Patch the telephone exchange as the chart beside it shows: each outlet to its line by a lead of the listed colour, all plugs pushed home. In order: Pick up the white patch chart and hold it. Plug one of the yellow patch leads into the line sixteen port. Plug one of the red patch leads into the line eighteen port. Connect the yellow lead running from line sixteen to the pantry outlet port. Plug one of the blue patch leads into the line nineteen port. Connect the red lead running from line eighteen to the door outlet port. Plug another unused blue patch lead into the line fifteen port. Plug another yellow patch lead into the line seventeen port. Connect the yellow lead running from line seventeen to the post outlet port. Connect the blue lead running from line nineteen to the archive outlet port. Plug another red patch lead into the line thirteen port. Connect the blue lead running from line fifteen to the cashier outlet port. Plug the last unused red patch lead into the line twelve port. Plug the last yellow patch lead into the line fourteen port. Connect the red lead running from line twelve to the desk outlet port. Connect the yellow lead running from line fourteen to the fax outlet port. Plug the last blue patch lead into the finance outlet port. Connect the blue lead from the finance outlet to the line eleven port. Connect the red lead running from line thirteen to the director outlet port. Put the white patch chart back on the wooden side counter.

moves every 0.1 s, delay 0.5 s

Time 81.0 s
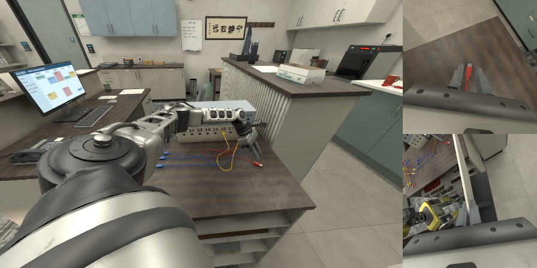C535 R630546222470581550594535500004e595514146 L568614363551578464442500418028e480553347 E555535

hold
hold
hold
hold
L500504500500499500497
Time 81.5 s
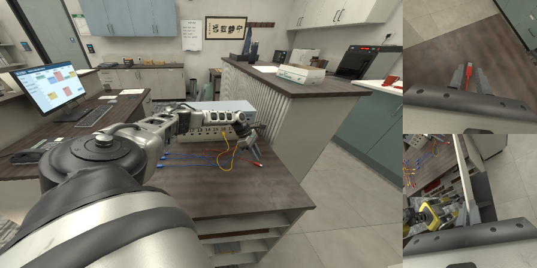C535 R630546222470581550594535500004e595514146 L568616363551578464442500419028e481554347 E555535

L499509500500499500497
L499515499500498500500
L500518499
L500515500500498500500
L500511501
L500506500
L500503499500500500475
hold
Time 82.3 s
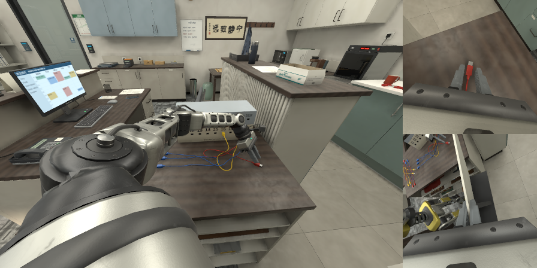C535 R630546222470581550594535500004e595514146 L568620363551578465444500417025e481556346 E555535

hold
hold
L499500500
L499494499
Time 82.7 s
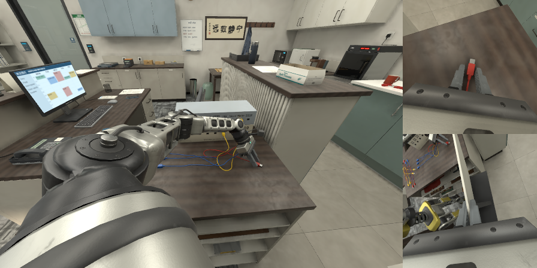C535 R630546222470581550594535500004e595514146 L568625363552578465445500416025e482558345 E555535

L499485498500499500500
L501470500500495500500
L504460504500489500500e485477508
L508463512500479500500
L510473518500471500500
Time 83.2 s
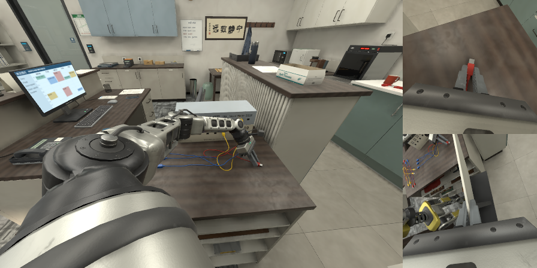C535 R630546222470581550594535500004e595514146 L568625363552578466445500416014e482558345 E555535

L509482521500468500500
L507487522500467500500
L504490521500467500500
L502490521500466500500e503484502
